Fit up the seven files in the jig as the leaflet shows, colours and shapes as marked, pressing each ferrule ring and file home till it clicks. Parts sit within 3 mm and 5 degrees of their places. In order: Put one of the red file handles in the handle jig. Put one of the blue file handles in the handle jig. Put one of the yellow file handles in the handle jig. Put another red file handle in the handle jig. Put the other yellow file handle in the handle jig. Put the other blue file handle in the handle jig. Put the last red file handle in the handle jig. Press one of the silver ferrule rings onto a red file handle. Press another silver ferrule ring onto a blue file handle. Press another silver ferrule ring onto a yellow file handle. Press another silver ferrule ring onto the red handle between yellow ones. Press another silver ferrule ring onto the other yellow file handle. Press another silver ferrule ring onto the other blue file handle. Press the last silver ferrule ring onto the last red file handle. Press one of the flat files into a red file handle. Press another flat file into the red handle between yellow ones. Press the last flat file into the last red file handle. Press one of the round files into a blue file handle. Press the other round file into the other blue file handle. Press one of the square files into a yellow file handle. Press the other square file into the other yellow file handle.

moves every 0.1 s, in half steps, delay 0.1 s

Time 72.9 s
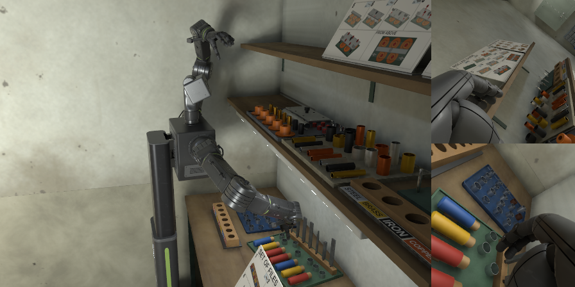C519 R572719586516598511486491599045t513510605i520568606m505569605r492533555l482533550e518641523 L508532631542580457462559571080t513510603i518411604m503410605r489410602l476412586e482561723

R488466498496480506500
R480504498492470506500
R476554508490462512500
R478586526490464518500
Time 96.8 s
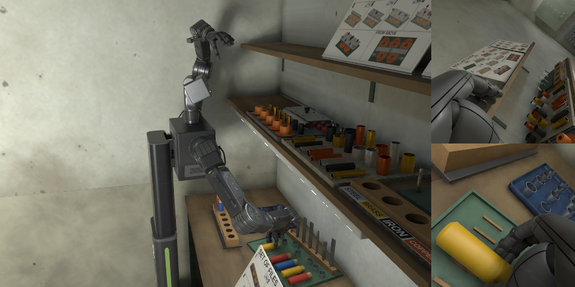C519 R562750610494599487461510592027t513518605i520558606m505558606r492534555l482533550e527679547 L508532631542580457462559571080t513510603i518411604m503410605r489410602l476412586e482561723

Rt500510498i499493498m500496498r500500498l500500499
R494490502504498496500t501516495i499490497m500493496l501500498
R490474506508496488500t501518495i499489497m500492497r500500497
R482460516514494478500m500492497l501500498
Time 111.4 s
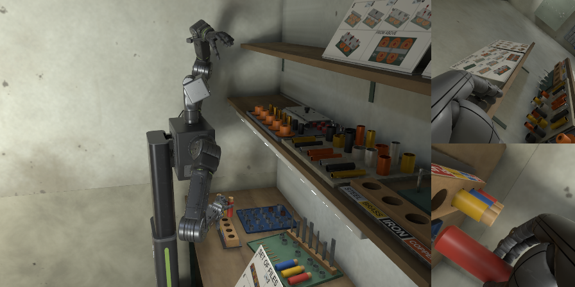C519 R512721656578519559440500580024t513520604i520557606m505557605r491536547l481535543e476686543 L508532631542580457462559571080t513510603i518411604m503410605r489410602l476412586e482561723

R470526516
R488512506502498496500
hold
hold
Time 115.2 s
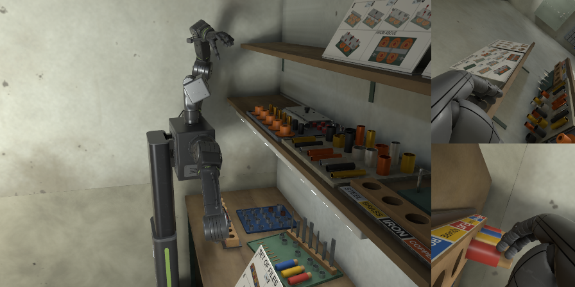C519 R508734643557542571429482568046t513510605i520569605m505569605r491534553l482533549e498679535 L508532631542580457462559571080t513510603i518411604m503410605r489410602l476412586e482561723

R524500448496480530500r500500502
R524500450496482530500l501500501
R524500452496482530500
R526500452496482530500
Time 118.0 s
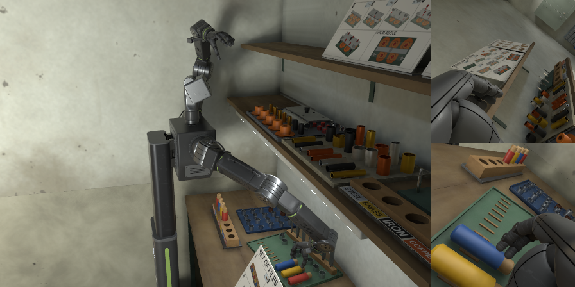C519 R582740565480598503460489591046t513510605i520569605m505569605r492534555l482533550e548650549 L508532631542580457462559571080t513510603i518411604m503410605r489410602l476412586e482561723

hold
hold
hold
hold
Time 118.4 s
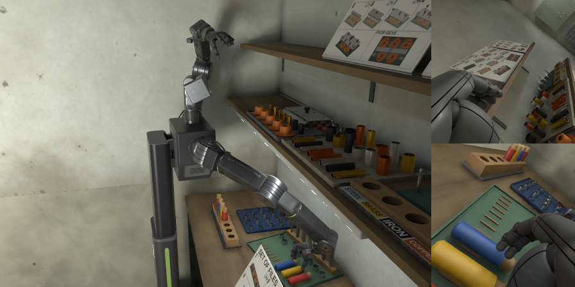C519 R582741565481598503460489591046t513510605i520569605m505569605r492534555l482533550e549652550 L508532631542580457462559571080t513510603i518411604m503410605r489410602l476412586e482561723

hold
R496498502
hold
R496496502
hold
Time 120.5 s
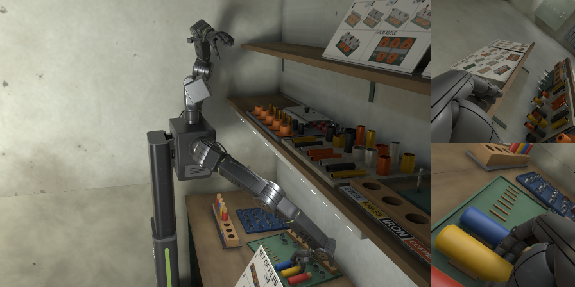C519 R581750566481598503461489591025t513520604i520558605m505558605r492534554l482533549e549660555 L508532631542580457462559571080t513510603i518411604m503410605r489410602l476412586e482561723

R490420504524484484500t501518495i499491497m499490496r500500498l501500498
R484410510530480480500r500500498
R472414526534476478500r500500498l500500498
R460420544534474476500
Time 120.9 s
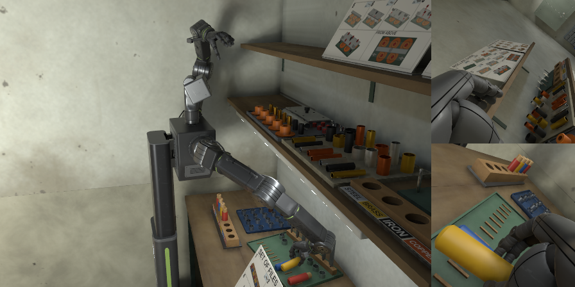C519 R580738567489598514452482586024t513520604i520557605m505557605r492534551l483533546e546650546 L508532631542580457462559571080t513510603i518411604m503410605r489410602l476412586e482561723

R448428562534474476500i499492498r500500498l500500498
R438434572534474474500
R432438582534472474500
R428442586534472474500r500501498l500501499
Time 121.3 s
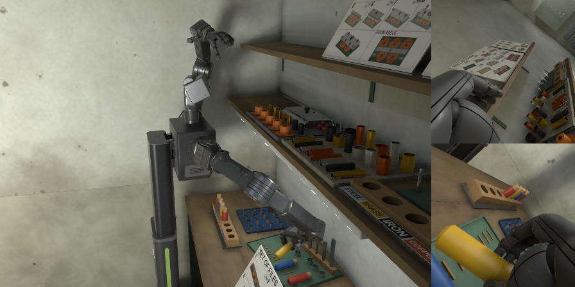C519 R572726577500595532436475573024t513520604i519558605m505557605r492534549l482533544e538642535 L508532631542580457462559571080t513510603i518411604m503410605r489410602l476412586e482561723

R424444590534472474500
R422448592534472474500
R420452594534472476500
R418456596534472476500
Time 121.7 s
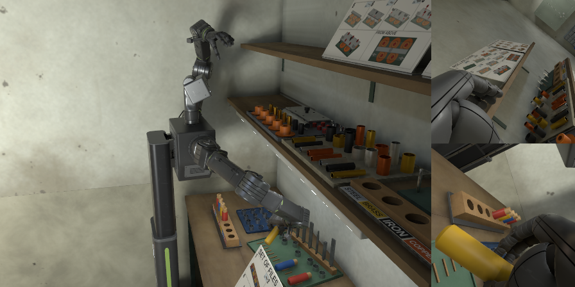C519 R561717592508587549422474557024t513520604i519558605m505557605r492535548l482534544e530638529 L508532631542580457462559571080t513510603i518411604m503410605r489410602l476412586e482561723

R414460598536474476500
R412466598536474476500
R408472598538474478500
R406480600538472480500e522514514
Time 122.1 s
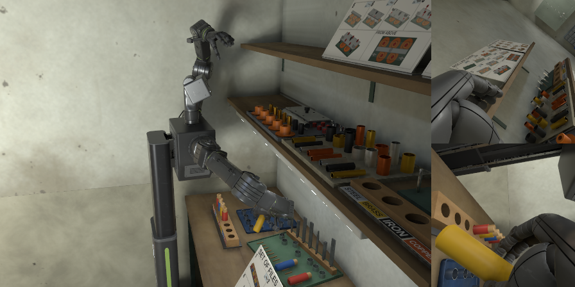C519 R549711606510576564412477542024t513520604i519558605m505557605r492535548l482534544e527638527 L508532631542580457462559571080t513510603i518411604m503410605r489410602l476412586e482561723

R402486600540472482500e532522522
R398494600540474484500e542530532
R398506598540474484500e544548540
R400516594540474484500e546562550
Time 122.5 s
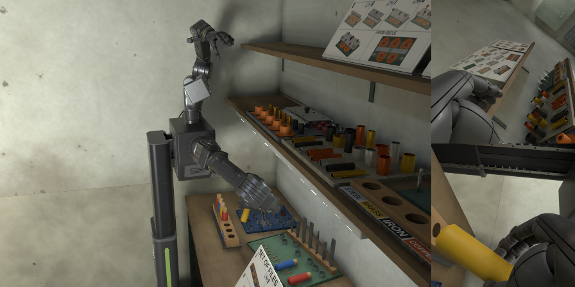C519 R534708623507559581405480523024t513520604i519558605m505557605r492535548l482534544e531641530 L508532631542580457462559571080t513510603i518411604m503410605r489410602l476412586e482561723

R406528586540474484500
R414540578540474484500
R428556566540474482500
R442568554538476482500
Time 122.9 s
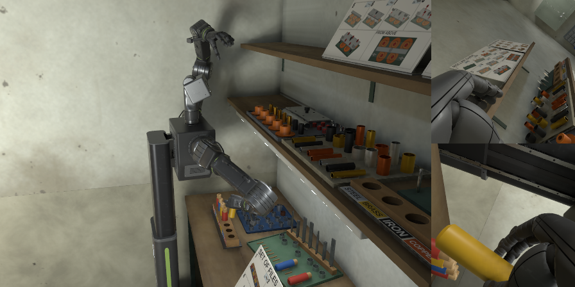C519 R517712640497536593401487502024t513520604i519558605m505557605r492535548l482534544e538652538 L508532631542580457462559571080t513510603i518411604m503410605r489410602l476412586e482561723

R460574536534478482500
R474572522528482484500
R486552510518488490500
R492528506508494494500
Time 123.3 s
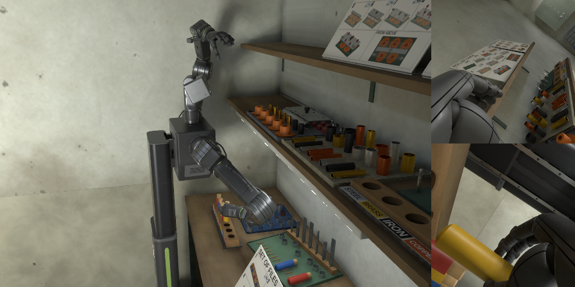C519 R510722646489520597401497489024t513520604i519558605m505557605r492535548l482534544e539667548 L508532631542580457462559571080t513510603i518411604m503410605r489410602l476412586e482561723

R496508502
hold
hold
hold
hold
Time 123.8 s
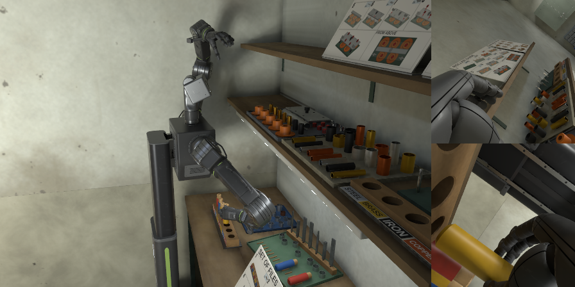C519 R510725646487516598401500487024t513520604i519558605m505557605r492535548l482534544e539669550 L508532631542580457462559571080t513510603i518411604m503410605r489410602l476412586e482561723

hold
R500500500
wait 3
R498504498500500496500
R498512498500500494500
R498524498
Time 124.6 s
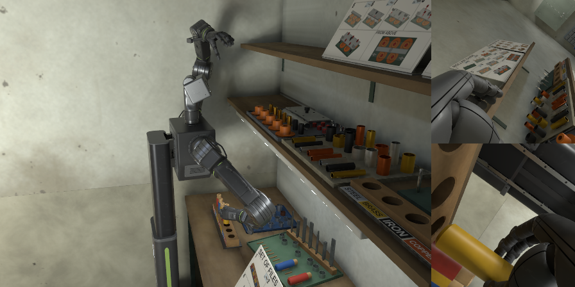C519 R510725646487516598401500487024t513520604i519558605m505557605r492535548l482534544e539669550 L508532631542580457462559571080t513510603i518411604m503410605r489410602l476412586e482561723

R498534500
R498542500500500498500
R498546500
R498540500
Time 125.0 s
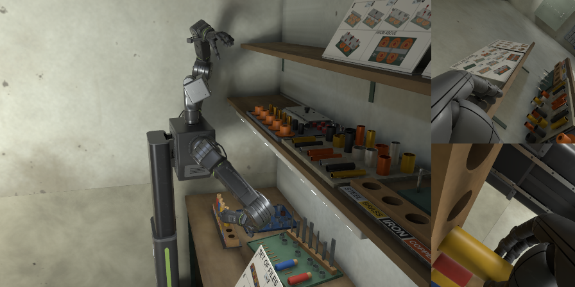C519 R510729646487517598401502487024t513520604i519558605m505557605r492535548l482534544e538672551 L508532631542580457462559571080t513510603i518411604m503410605r489410602l476412586e482561723

R498532500
R498518500
hold
hold
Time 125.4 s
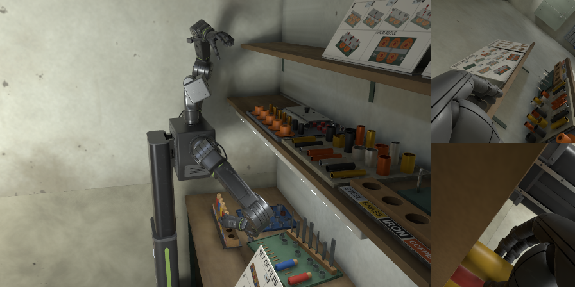C519 R510736646487516598401503487024t513520604i519558605m505557605r492535548l482534544e537675553 L508532631542580457462559571080t513510603i518411604m503410605r489410602l476412586e482561723

hold
Rt500514497i500493499m500493498r500501499l500501499
R498498500t500505499i500498499m500498499r500501500l500501500
R498498498t500499500i500501500m500501500r500499500l500500501
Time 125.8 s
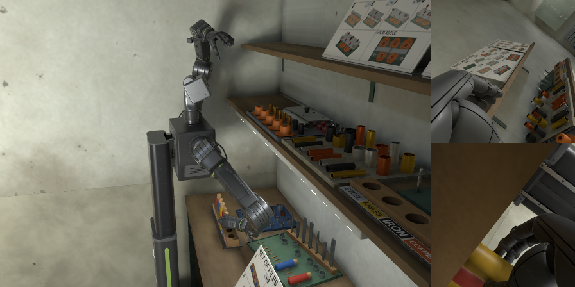C519 R510736646487517598401503487024t513520605i520558605m505557605r492535547l482535543e537675553 L508532631542580457462559571080t513510603i518411604m503410605r489410602l476412586e482561723

R498494496t500499500m500501500r500499500l500499501
R498482490496502502500t500498500i500502500m500502500l500499500
R500466484492506506500t500498500i500502500m500502500
R504452478484512512500t500495500i500506500m500506500r500500501l501500501
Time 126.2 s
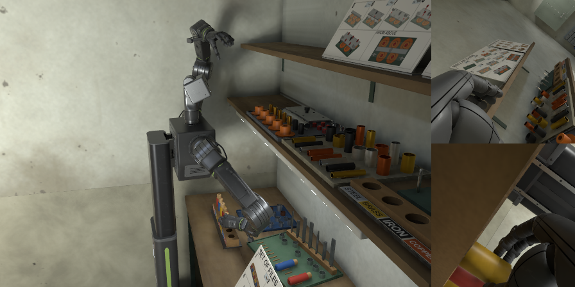C519 R510735645488517598401502487029t513518605i520560605m505559605r492534547l482534544e537674553 L508532631542580457462559571080t513510603i518411604m503410605r489410602l476412586e482561723

R510442472478516516500t500492500i500508500m500509500r500500503l500500501e504442454
R526446458472520518500r500501504l501499504e502432448
R544456444468522520500r500499505l500499504
R560470432464524522500t500499500r500499504
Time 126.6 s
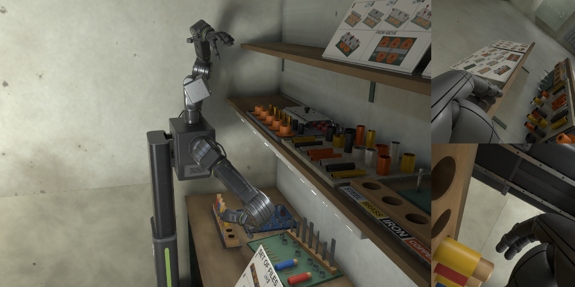C519 R513727639495530595400493497044t513511605i520568605m505568605r492535551l482533546e537666545 L508532631542580457462559571080t513510603i518411604m503410605r489410602l476412586e482561723

R570478424464524524500r500499503
R576486420464524524500l500500501
R580490420464524524500r500500501l501500502
R580494422462524524500
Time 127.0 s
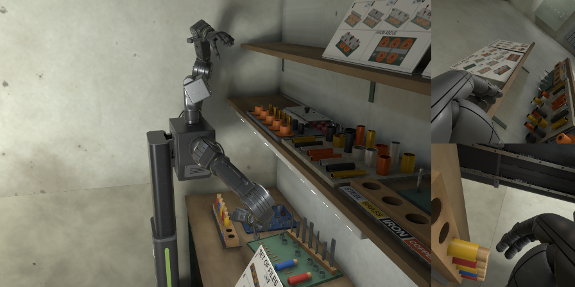C519 R525724626502549587403480514045t513510605i520568605m505569605r492533555l482533549e535654536 L508532631542580457462559571080t513510603i518411604m503410605r489410602l476412586e482561723

R578496424462524524500
R576500426462526524500r500500501
R574502428464526524500
R574504430464526522500
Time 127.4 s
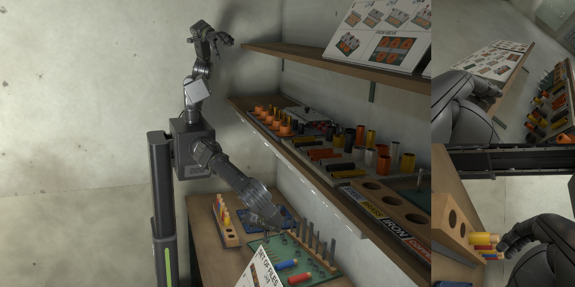C519 R538724613506567574410472532045t513510605i520568605m505569605r492533555l483533550e532647532 L508532631542580457462559571080t513510603i518411604m503410605r489410602l476412586e482561723

R572504434464526522500
R570506436464528522500
R568506440464528522500e514484506
R568508442464528522500
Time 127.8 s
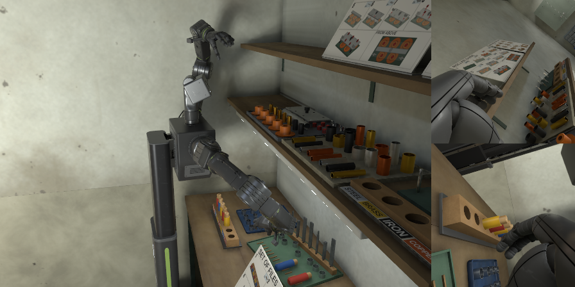C519 R551726601506581558420469551045t513510605i520568605m505569605r492533556l483533550e531644530 L508532631542580457462559571080t513510603i518411604m503410605r489410602l476412586e482561723

R566510442464528524500
R566512444464528524500
R564514444464528522500
R562518448464528522500
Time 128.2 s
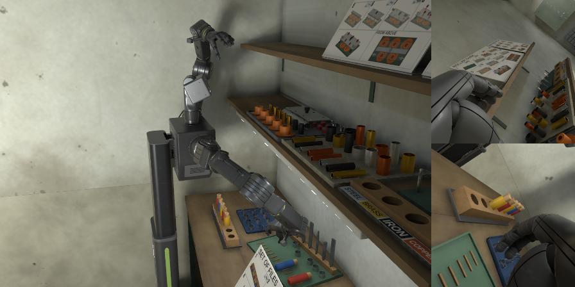C519 R561728591502591542432470567045t513510605i520568605m505569605r492533556l483533550e534642532 L508532631542580457462559571080t513510603i518411604m503410605r489410602l476412586e482561723

R560522448464528522500
R558530452464528522500
R554536456464526522500
R542548464468524520500
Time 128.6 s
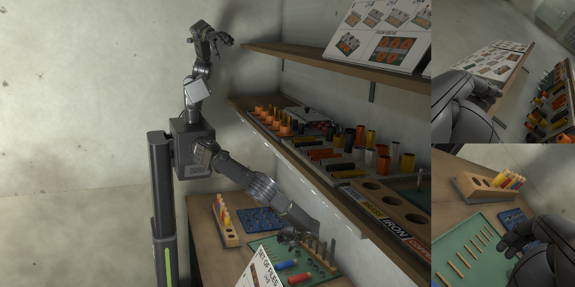C519 R571732582494597524448477582045t513510605i520568605m505569605r492533556l483533550e539643536 L508532631542580457462559571080t513510603i518411604m503410605r489410602l476412586e482561723

R528552476472520516500
R514540486
R506522496490506504500
hold
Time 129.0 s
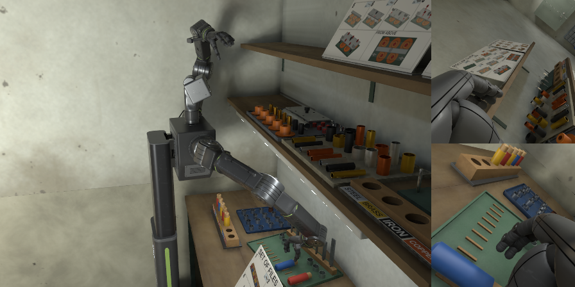C519 R577740576485599509461486591045t513510605i520568605m505569605r492533556l483533550e545647543 L508532631542580457462559571080t513510603i518411604m503410605r489410602l476412586e482561723

hold
hold
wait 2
R494522504500498500500t500503500i500497500m500497500
R490544504500496498500t500505500i500495500m500495500
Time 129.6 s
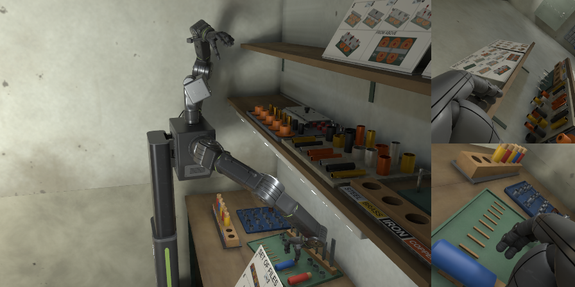C519 R577741576485599508461487591045t513510605i520568605m505569605r492533556l483533550e545648544 L508532631542580457462559571080t513510603i518411604m503410605r489410602l476412586e482561723

R490554506i500495500m500495500
R492546504t500505500i500495500m500495500
R496528504t500505500i500496500m500495500
Ri500496500m500495500
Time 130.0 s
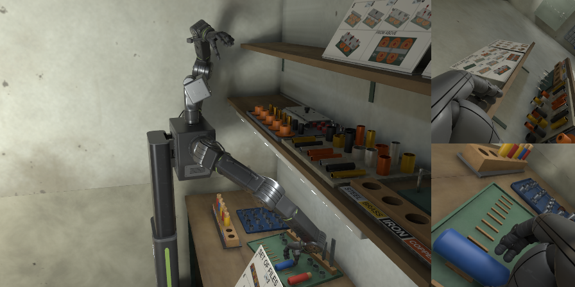C519 R576748577486599508460487591035t513515605i520562605m505563605r492533556l483533550e546653547 L508532631542580457462559571080t513510603i518411604m503410605r489410602l476412586e482561723

Rt500505500i500496500m500495500
Rt500505500i500496500m500495500
Rt500501500i500499500m500499500
Rt500508498i500497499m500497498r500500499l500500499
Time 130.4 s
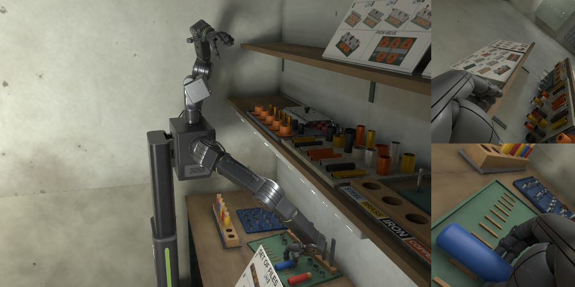C519 R576750577486599507460487591027t513519605i520559605m505558606r492533556l483533550e547655548 L508532631542580457462559571080t513510603i518411604m503410605r489410602l476412586e482561723

R496492500502498498500t501515496i499494498m500494497r500500497l500500498
R494478500510496492500t501519495i499492498m500492497
R482466508518492484500t502517495r500500497l500500498
R464462518526488476500t502518495i499491498m500491497l500500498
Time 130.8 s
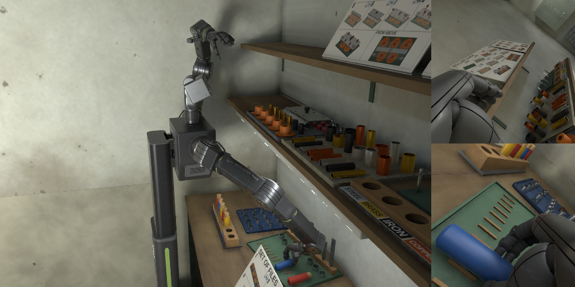C519 R576749577487599509459487590025t513521604i520558605m505558605r492533553l482533549e546654547 L508532631542580457462559571080t513510603i518411604m503410605r489410602l476412586e482561723

R444462530530486472500r500500498
R430464540534484470500r500500498l501500498
R422464546534484470500
R418466548536484470500r500500498l500500498
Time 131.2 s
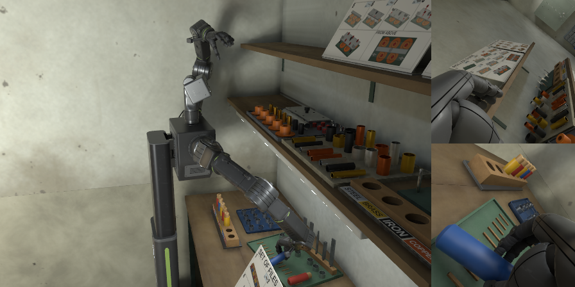C519 R568742582502597526448479583024t513521604i520558605m506558605r492533551l483533546e539649538 L508532631542580457462559571080t513510603i518411604m503410605r489410602l476412586e482561723

R416468550536484470500
R416468552536484470500
R414466556536484470500r499501499l500501499
R414464558536484470500
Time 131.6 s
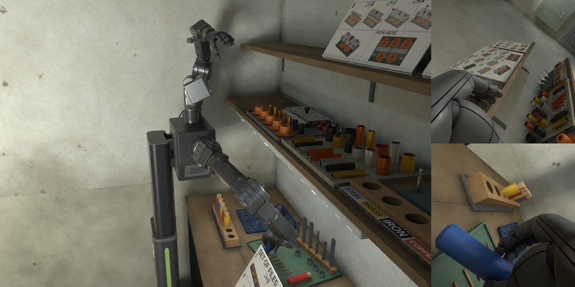C519 R555737591515588545437474573024t513521605i520558605m506558605r492533549l482533544e530646530 L508532631542580457462559571080t513510603i518411604m503410605r489410602l476412586e482561723

R414464562534484470500
R416462566534484468500
R416460570534484468500r500501499l500501499
R416456574534484468500
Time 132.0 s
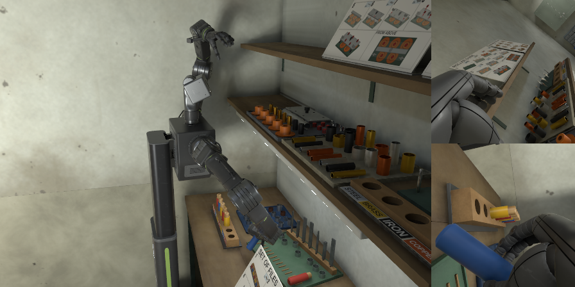C519 R541731602525574563426473562024t513521605i520558605m506558605r491534548l482534544e523645526 L508532631542580457462559571080t513510603i518411604m503410605r489410602l476412586e482561723

R416454578532486466500
R416454580532486466500
R420456580530486466500e502518506
R424460578530486466500e506526510
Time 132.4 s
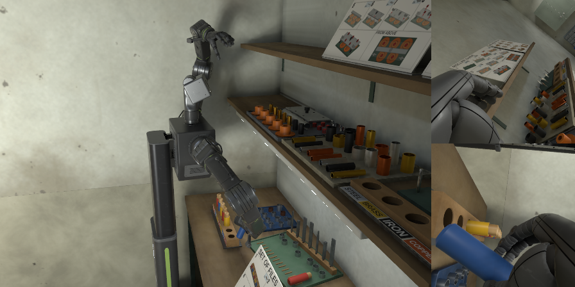C519 R530724613532558575418478552024t513521605i520558605m506558605r492535547l482535543e520645525 L508532631542580457462559571080t513510603i518411604m503410605r489410602l476412586e482561723

R432472574530488466500e512536516
R438484566532486466500
R446502556532486468500
R456518546530486468500
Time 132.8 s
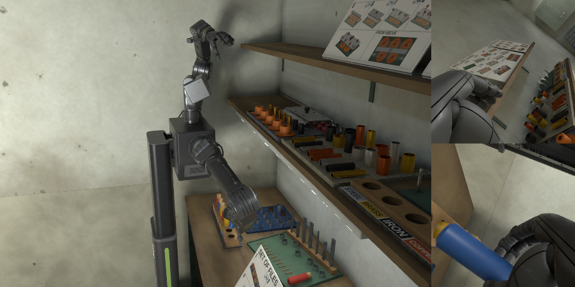C519 R517718627535534587410487541024t513521605i520558605m506558605r492535547l482535543e522651527 L508532631542580457462559571080t513510603i518411604m503410605r489410602l476412586e482561723

R468534534528488470500
R480544524526488472500
R486540512520490478500
R492526506
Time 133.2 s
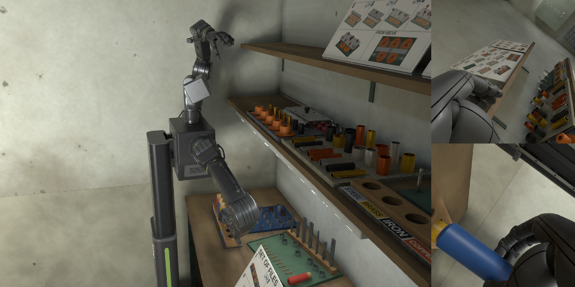C519 R513723633532513594406497533024t513521605i520558605m506558605r492535547l482535543e523661532 L508532631542580457462559571080t513510603i518411604m503410605r489410602l476412586e482561723

hold
hold
hold
R498504498496500498500
R498512496494500496500
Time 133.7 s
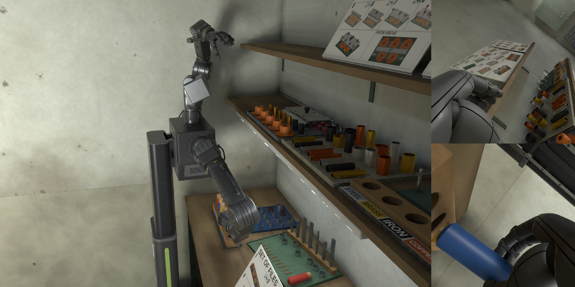C519 R512725633531509595405500531024t513521605i520558605m506558605r492535547l482535543e523665534 L508532631542580457462559571080t513510603i518411604m503410605r489410602l476412586e482561723

R498524496
R498536498
R498544500
R498546502
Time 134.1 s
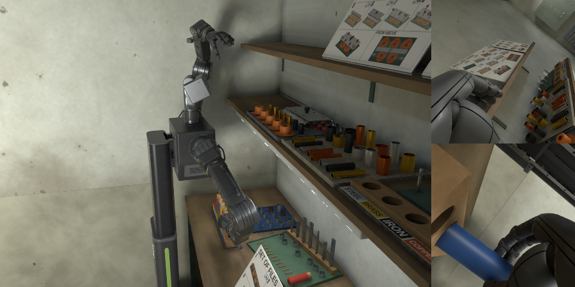C519 R512729632531511594405502531024t513521605i520558605m506558605r492535547l482535543e523666535 L508532631542580457462559571080t513510603i518411604m503410605r489410602l476412586e482561723

R498540502
R498530502
R496518500
hold
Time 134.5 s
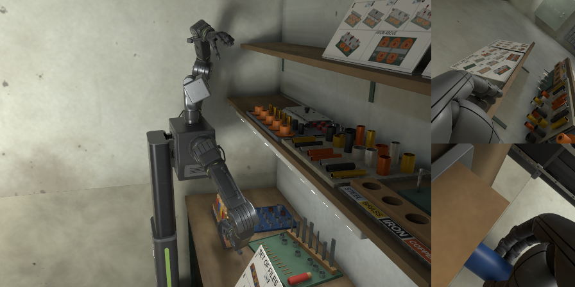C519 R512736633531511594405502531024t513521605i520558605m506557605r492535547l482535543e522671537 L508532631542580457462559571080t513510603i518411604m503410605r489410602l476412586e482561723

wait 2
Rt501514496i499493498m499494498r500501500
R498498500t500505499i500498499m500498499
Rt500499500i500501500m500501500r500499500
R498494498t500499500i500501500r500499500
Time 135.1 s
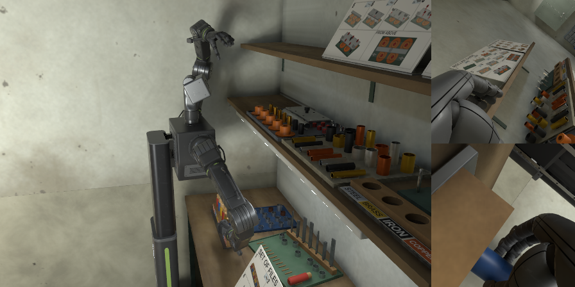C519 R512736632531511594405502531025t513520605i520559605m505558605r492536547l482535543e522671538 L508532631542580457462559571080t513510603i518411604m503410605r489410602l476412586e482561723

R494482492496502504500t500498500i500502500m500502500
R494468486492506506500t500498500i500502500m500502500
R494450478486510512500t500494500i500505500m500505500r500500501l500500501
R502442472480512518500t500492500i500508500m500508500r500500503l500500502
